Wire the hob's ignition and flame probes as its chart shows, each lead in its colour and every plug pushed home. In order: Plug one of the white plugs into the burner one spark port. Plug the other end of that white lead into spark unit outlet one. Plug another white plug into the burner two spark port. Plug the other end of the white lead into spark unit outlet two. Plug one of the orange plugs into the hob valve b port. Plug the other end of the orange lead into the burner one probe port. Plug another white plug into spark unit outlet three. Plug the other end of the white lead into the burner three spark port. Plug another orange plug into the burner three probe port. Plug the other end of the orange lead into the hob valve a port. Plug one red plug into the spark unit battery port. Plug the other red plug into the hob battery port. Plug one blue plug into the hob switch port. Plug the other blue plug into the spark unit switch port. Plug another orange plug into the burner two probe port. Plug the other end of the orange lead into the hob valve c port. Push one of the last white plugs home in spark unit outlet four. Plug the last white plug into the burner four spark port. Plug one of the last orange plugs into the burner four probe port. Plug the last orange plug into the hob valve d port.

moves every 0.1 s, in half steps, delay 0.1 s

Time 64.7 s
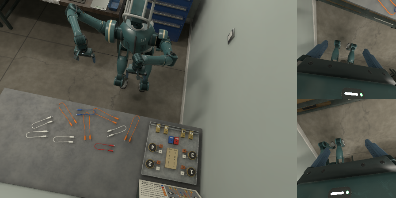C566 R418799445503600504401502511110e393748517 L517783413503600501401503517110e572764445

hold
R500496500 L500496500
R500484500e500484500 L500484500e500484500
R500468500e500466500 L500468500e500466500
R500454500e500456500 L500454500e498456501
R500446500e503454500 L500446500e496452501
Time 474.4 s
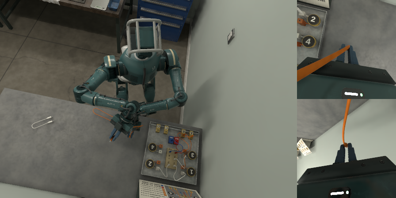C566 R483757292451564440578501437010e440735351 L514815314493581442403507521011e586764368

R507532505517522483500e519492497 L531492505502496499500
R508532503515522484500e517492498 L531492505502494499500
R510532505515522484500e517492498 L532492507
R512530508516522481500e516494500 L534492505501496502500
R517530507514524480500e516496500 L532490504503494500500
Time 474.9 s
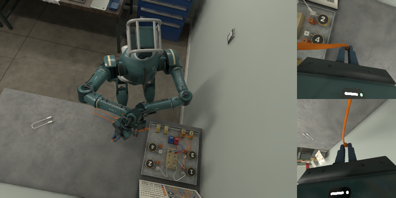C566 R486766295452579462563501422010e445733351 L523813316496581442402507517011e594761370

R518530506514524480500e514496498 L531492505
R518528506513522481500e514496498 L532492507502496499500
R521528506511522480500e510496499 L535492507500494500500
R524526506510522478500e507498499 L532492507
R524526506510522478500 L532492507503496500500
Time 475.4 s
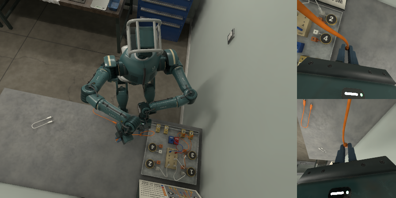C566 R491775297462591483544502410010e449732350 L532811318498582443401507513011e601760372

R525528505509522477500 L534492505503496500500
R527528503509522477500 L534492505502496499500
R530526504507522478500 L532494507502496499500
R530526504505522478500 L533496508502494499500
R530526504503522476500 L535496507
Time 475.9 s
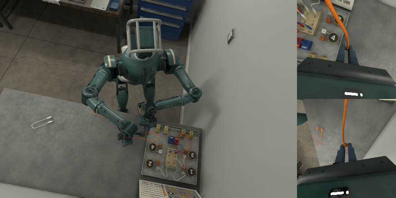C566 R501783299482598498522502403010e449737348 L542808320501583444401507509011e610759376

R530526504505524475500 L535496507501496502500
R531524502503524476500e486514499 L534496505501496502500
R531526502502522477500 L534496505502496499500
R530526501500522476500 L535496507502494499500
R527526501500522476500 L535498507500494500500e526494518
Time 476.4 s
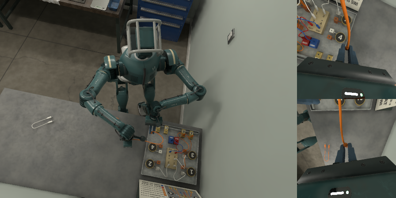C566 R509789299503600502503502400010e446741347 L551807322503584445400507505011e616759379

R528528499499524477500 L538500507500496500500
R531526500496524477500 L538500507500496500500
R531526500496524477500 L536502508500494500500
R531526500496524477500 L535502507
R531528497495524478500 L538502507500496500500
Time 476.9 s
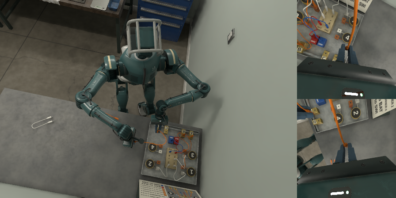C566 R518796299525597497481502402010e439747347 L561807324505584445400506500011e623758385

R531526497493524480500 L539500506500494500500
R531526500492524478500 L539502506500494500500
R531526500492522478500 L536504506502496499500e521496521
R528524499493520482500 L532504507502496499500
R523520499493518485500 L528502505500496500500
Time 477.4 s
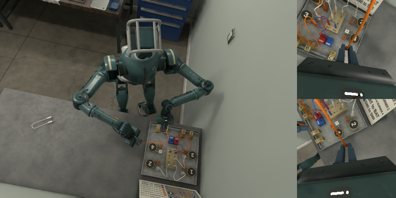C566 R527803298542589484459502409010e434752347 L571808326508584446400507496011e630759391

R517514498494514490500 L522502505
R510510499496508493500 L514502504500498500500
R504504499499504496500
L503500500
R500500500
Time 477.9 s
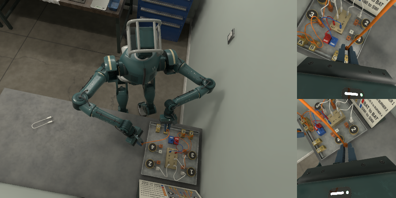C566 R531806297548584475449503414010e433753347 L576808327509584446400507493011e633759394

L500500500
hold
R501504502 L503506503
R504508502 L505512506
R505512503 L509520511
R507516505498498501500 L512528514
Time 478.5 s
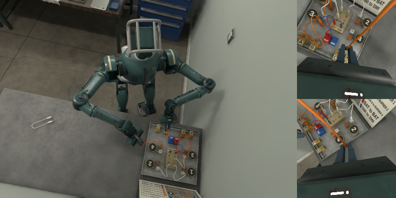C566 R532807297547584475449503414010e434754347 L577810328509584446400507493011e634760395

R508522503 L514536517
R508526503500498500500 L514540517501500502500
R510526505 L514544517
R511526506500498500500 L514544517e512516514
R511526506 L512544514
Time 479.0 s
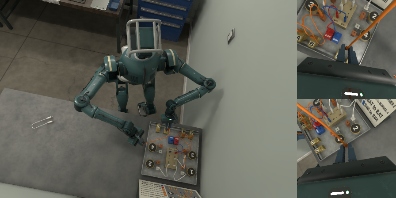C566 R534814298548584475451502413010e435756346 L581821333509584447400506493011e637766398

R510526505500496500500 L509548511
R508526503 L508550509
R510526505499498498500 L507548508
R510524505 L505542506
R508520503500498500500 L503536503
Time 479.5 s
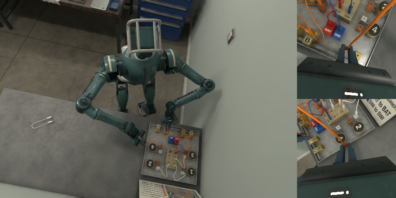C566 R537821300548584476453502412010e437759345 L583834335509584447400506493011e639772400

R504514502 L501526502
R503508500 L500518500e497502497
R501504502
L500502500
hold
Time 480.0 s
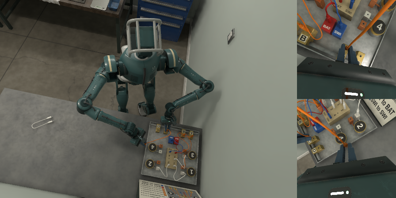C566 R538824300549584476454502411010e438760344 L584839336509584447400506493011e639774400

hold
L501502502
L503504500
hold
hold
L500500500
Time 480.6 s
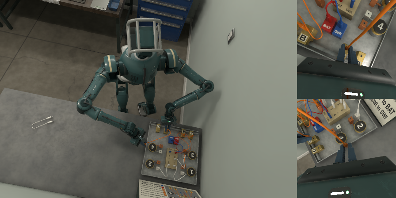C566 R538824300549584476454502411010e438760344 L584840336509584447400506493011e639775400

hold
L500502500
L500506500
L500510500
L500514500
L501516502
L501516502
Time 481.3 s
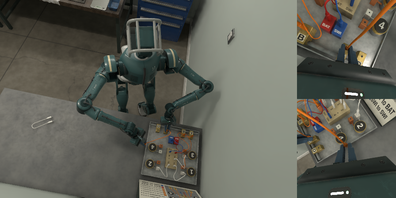C566 R538823300549584476454502411010e438760344 L584842336509584446400506494011e639776400

L500516500
L500516500
L501516502
L501514502
L501516502
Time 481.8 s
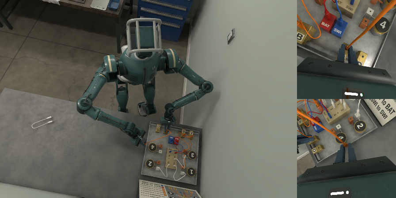C566 R538824300549584476454502411010e438760344 L584843336509584446400506493011e639777400

hold
L501520502
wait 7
L500522500
hold
hold
hold
L503510500
L503502500
L501500502
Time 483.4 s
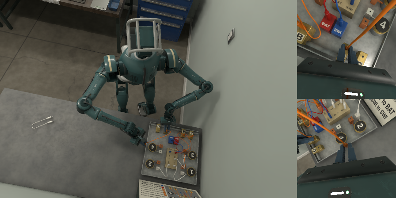C566 R538824300549584476454502411010e438760344 L584843336509583446400506493011e639777400

hold
hold
hold
L501498502
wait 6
L500500500500500500500
hold
hold
hold
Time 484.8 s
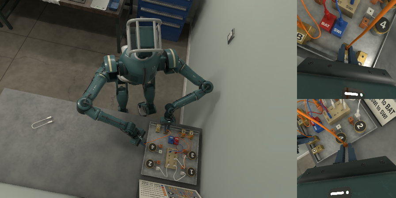C566 R538824300549584476454502411010e438760344 L584843336508584446400506494011e639777400

L500500500500500500515
L500500500500500500514
hold
L500498500
hold
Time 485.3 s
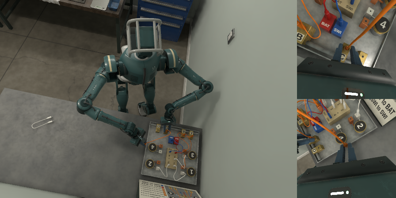C566 R538824300549584476454502411010e438760344 L584843336508584447400506494025e639777400

hold
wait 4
L500494506
R500500497 L499488511
R500500494 L500478518
R503500492 L498470523
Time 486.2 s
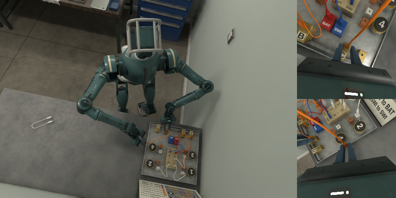C566 R538824300549584476454502411010e438760344 L584841338508584446400506494025e639776401

R507500486 L497460524
R510502481 L500452521502498499504
R519502473 L503446516504500499500
R528504462500502500500e520504496 L503446513507502499500e506462510
R534506457500504500500 L505448509508500501500
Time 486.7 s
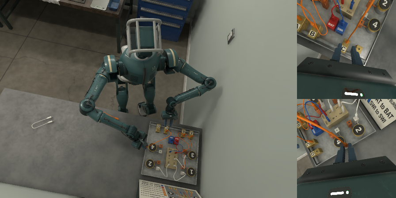C566 R542824294549584477453502412010e442762342 L584828343509585448400506494029e642771404

R537506457500504500500 L505450509511500501500
R540506460 L507452505511500501500
R541508462499502498500 L507450502511502501503
R541510468 L510448497511502501500
R541512470 L515446490510500502497
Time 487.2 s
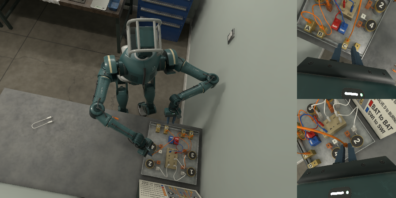C566 R552826283548584476451503413010e456765339 L585814344508590457400506495032e643763406

R539512475 L515450484510500502500
R537514476 L519452479508502501500e493472498
R537520476 L519452476508502501500
R537526479 L519456476508502501500
R531538484 L514470483506502500500
